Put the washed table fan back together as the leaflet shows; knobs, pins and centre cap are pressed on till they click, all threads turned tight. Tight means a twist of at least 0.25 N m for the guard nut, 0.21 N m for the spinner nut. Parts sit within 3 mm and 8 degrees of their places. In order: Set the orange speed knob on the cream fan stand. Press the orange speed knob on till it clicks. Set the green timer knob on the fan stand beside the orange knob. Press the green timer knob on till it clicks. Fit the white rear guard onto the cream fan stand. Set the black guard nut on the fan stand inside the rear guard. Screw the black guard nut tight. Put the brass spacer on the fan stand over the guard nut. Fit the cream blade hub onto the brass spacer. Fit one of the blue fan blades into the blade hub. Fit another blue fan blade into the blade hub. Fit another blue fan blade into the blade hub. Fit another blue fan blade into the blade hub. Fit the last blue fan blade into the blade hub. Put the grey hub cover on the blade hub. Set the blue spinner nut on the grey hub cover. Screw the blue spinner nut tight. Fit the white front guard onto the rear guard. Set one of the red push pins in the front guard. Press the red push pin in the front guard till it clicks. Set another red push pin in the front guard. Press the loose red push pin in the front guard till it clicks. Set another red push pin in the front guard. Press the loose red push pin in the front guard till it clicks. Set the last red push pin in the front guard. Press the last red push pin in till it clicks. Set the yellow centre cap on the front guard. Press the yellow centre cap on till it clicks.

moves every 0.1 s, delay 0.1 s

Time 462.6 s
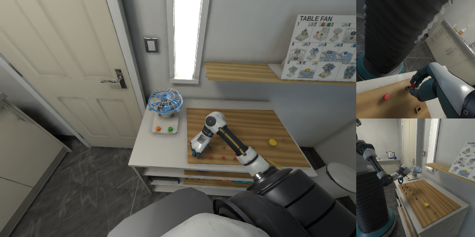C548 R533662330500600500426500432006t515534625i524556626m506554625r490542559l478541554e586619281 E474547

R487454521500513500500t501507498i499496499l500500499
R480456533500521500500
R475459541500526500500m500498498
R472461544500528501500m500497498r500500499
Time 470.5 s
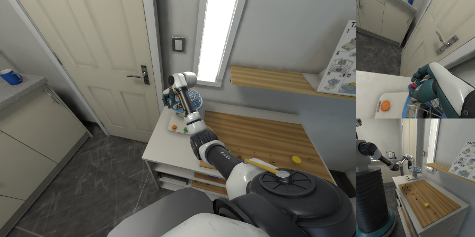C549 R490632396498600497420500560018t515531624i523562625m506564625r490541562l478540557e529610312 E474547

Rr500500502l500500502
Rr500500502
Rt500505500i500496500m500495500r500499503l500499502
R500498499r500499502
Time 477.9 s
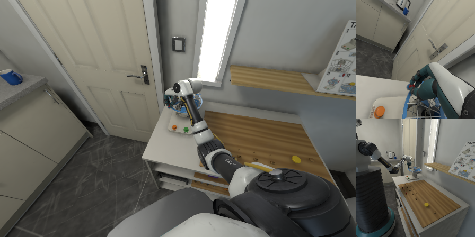C548 R491631395488599508421486560003t515536625i524554626m506554625r490541560l479541554e535615308 E474547

R496499501495500492500
R496499501495500492500
R496501500496500494500
R498504499
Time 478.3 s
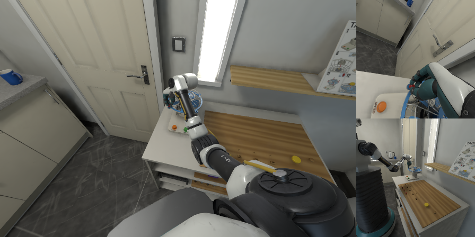C548 R491631396498600501420498560003t515536625i524554626m506554625r490542561l478540555e529611311 E474547

R500508498499500499500
R500513498
R500517498
R500520497t503509497i498496498
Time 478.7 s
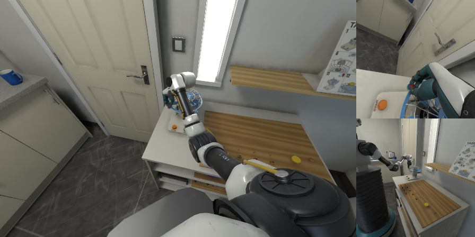C548 R491632396500600501420499560003t514536625i524553626m506554625r490542561l478540555e529611312 E474547

R500521497t502510497m500497499
Rt502511497i498495498r500500499
R501511498t502513496i498494498m500495498l500500499
R500506499
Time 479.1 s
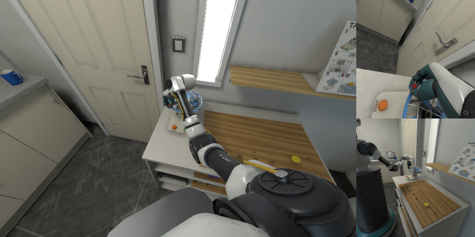C548 R491634397499600501420499560004t514535624i524554626m506554625r490542561l478540555e529612312 E474547

R499501499t503515495i498493497r499500498l500501498
R499495499t503516495i498492497m500494498r499501498
R499493498t501508498i499496499m500497499r500500499
Rt499500500i500499500m500499500r501500501l500499501
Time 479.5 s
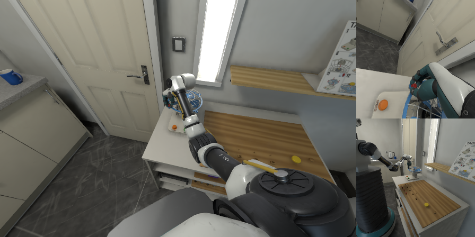C549 R491633396500600500420500560004t514536624i524555626m506555625r490542558l478541553e529611311 E474547

Rt499497500i500501500m500502500l500499501
Rt499495500i500504500m500504500
Rt500493499i501510499m500508499r500500502l500500502
Rt501495500i500510499m500509500l501499503
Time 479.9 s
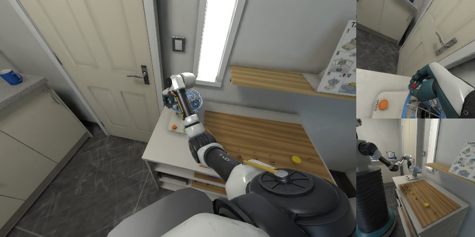C549 R491632396500600500420500560011t514532624i524558626m506558625r491542560l478540554e529611311 E474547

Rt501498500i499506499m501506500r499500502
Ri499501500m501502500r499500502l501499503
R500493499t501498500i499502500m500503500
R500485499r500500502
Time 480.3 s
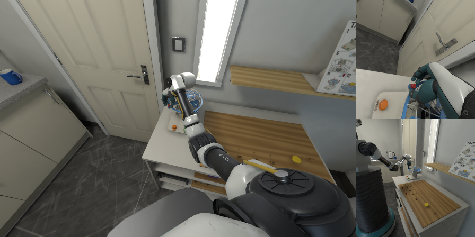C549 R491632396500600500420500560022t515528624i524565625m506565625r490542562l479539557e529611311 E474547

R500478499r500500502l500500502
R499476499t500499500
R499480499r500499501
Rr500499501
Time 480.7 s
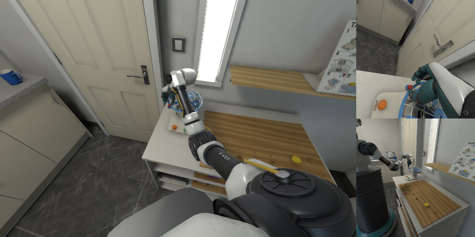C549 R491625396500600500420500560026t515526624i523567625m506568625r490542565l479539560e528609313 E474547

hold
Rr500499501
R500498498
R500499498
R501505498501500502500
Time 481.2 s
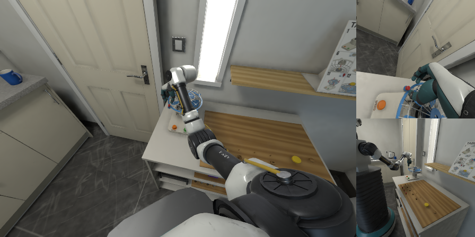C549 R491624396500600500420500560026t515526624i523567625m506568625r490540566l479539560e528608313 E474547

R501511499501500504500
R501514499501500504500
R501511499501500503500
R500509498
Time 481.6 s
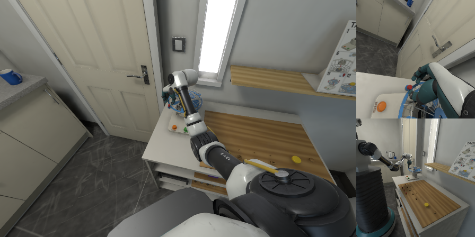C549 R491629396496600501420496560026t515526624i523567625m506568625r490540566l479539560e531611312 E474547

R499507498
R498504499
hold
hold
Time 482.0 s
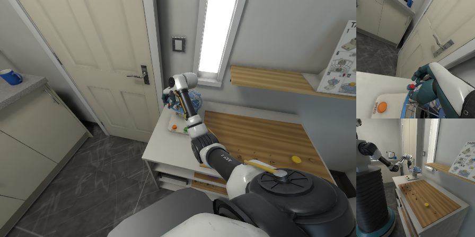C549 R491631396495600501420495560026t515526624i523567625m506568625r490540566l479539560e531612311 E474547

Rt500505500i500496500m500496500
hold
Ri500496500m500496500
Rt500504500i500496500m500495500
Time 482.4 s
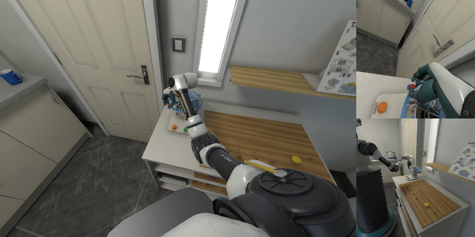C549 R491631396495600501420495560018t515531624i523564625m506564625r490540566l479539560e531612311 E474547

Rt500504500i500496500
Rt500504500i500496500m500495500
Rt500504500i500496500m500495500
Rt500504500i500496500m500495500
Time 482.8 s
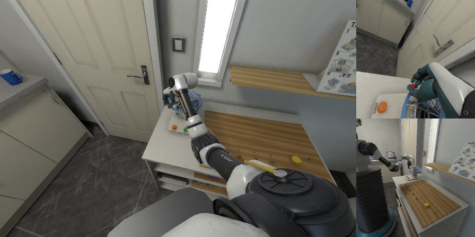C549 R491631396495600501420495560009t515535624i523559625m506558625r490540566l479539560e531612311 E474547

Rt500499500i500495500m500495500
Rt500501500i500499500m501500500
Rt500508498i499498499m500498499r500500499l500500499
Rt501516495i499496498m500496497r500500497l501500497
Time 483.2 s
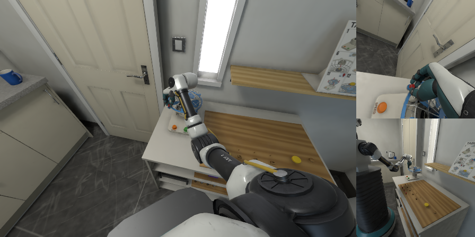C549 R491631396495600501420495560007t515534625i524557626m506556626r490540566l479539560e531612311 E474547

Rt502519493i499493497m499493496
Rt502516494i499492497r500500497l501501497
Rt502516494i498490496m500492496r500500497l501500497
Rt501514495m500494498l501500498
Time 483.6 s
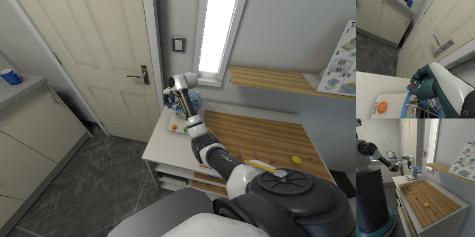C549 R491631396495600501420495560002t516539624i524558625m506554624r490540562l479540556e531612311 E474547

Rr500500497l500500498
Rl500500498
R499499498499500498500t501512496i498492497m500496498r500501497l500500498
R498499499499500496500t500506498i499495498m500499499l500501499
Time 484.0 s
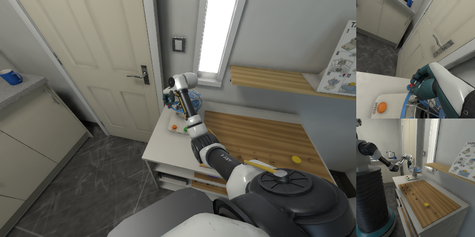C549 R491631396495600501420495560002t516539624i524557625m506554624r490540559l479539554e531612311 E474547

R498500499499500495500t500505499i499495499m500499500r500502500
R499503499
R500506498r500501502l500500502
R501509498
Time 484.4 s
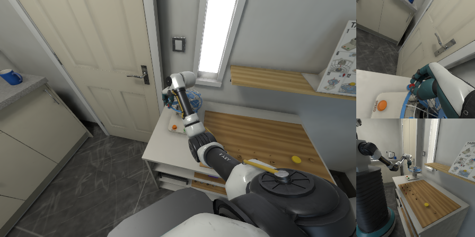C548 R491631396500600501420499560003t515538624i524557626m506554625r490542559l479540553e529611312 E474547

R501512498t501507497i498494497
R501515498t501508497i498493497m500498499
R501518497t501509497m500497499r500500499l500500499
R502521497t501511496m500496498
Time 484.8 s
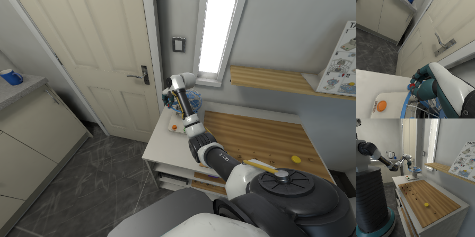C548 R490633397499600501420498560003t515538624i524557625m506554624r490542560l478540555e529611312 E474547

R501519497t502512496r499500498l500501498
Rt502513496m500495498
R500512498t502514495i498491497r500501498
R499506499
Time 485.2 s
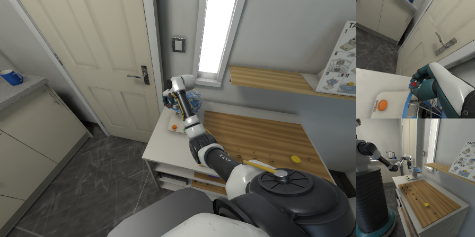C548 R491634397499600502420498560003t514539623i524559625m506554624r490542558l478541553e529612312 E474547

R499500499t502515495i498490497m500494498l501501499
R498495499
R498492499t501508498i499495499m500497499l500500499
Rt500500499i500500499m500500499l500499501
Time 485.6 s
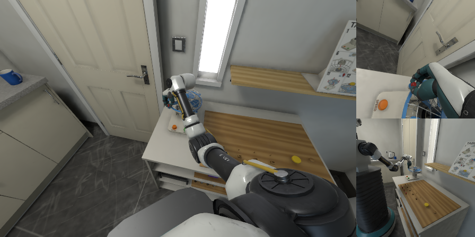C549 R491633396500600500420500560003t515538624i524559626m506554625r490543557l479542552e529611311 E474547

Rt500498500i500502500m500502500
Rt500496500i500504500m500504500l500500501
Rt500494500i499505500m500509500r500499502l500500502
Rt500494500i499505499m500510500r500498503l500499504
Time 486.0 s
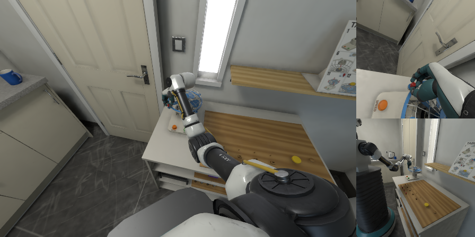C549 R490632396500600500420500560012t514534624i524563626m506558624r490542558l478541553e529611311 E474547

Ri499502500m501506501r500497504l500499503
Rr500497504l500500503
R500494498t501496500i500502500m500503500l500500502
R500485498t501496501m500503500r500500502
